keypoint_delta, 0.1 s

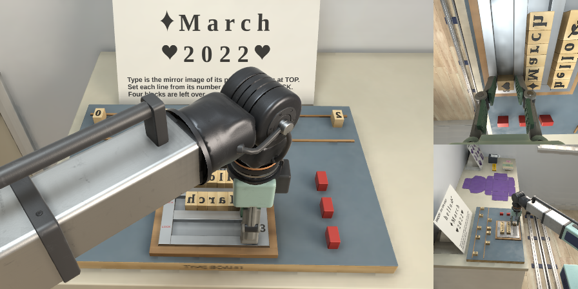R 43 529 350, 0 100 0, 2 0 100, 34. Camera 584, -1 72 70, 100 1 0

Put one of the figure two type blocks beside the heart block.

R500489501501500492501500508
